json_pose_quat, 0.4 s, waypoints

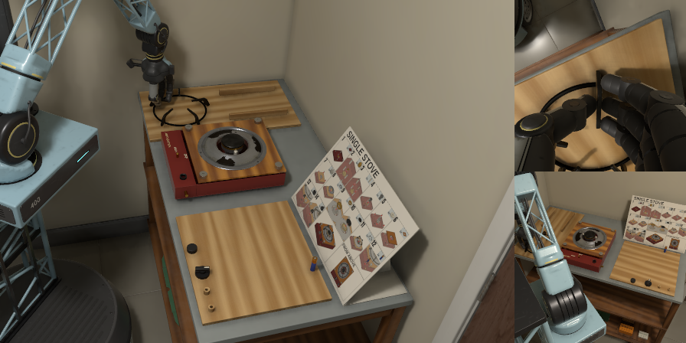R 115 680 54, 0 11 -99, -19 98 10, 4, tips 0 -16 176, 30 9 178, 0 11 178, -30 11 178. Base. Camera 999 -851 1247, -23 72 -65, 93 37 8
{"arm": {"position": [0.115, 0.680, 0.054], "rotation": [0.003, -0.094, 0.994, 0.053], "gripper": 0.004, "thumb": [0.000, -0.016, 0.176], "index": [0.030, 0.009, 0.178], "middle": [0.000, 0.011, 0.178], "ring": [-0.030, 0.011, 0.178]}, "base": [0.000, 0.000, 0.000]}

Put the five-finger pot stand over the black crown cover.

{"arm": {"position": [0.115, 0.680, 0.064], "rotation": [0.002, -0.095, 0.994, 0.056], "gripper": 0.000, "thumb": [0.000, 0.012, 0.161], "index": [0.030, -0.003, 0.171], "middle": [0.000, -0.004, 0.172], "ring": [-0.030, -0.004, 0.172]}}
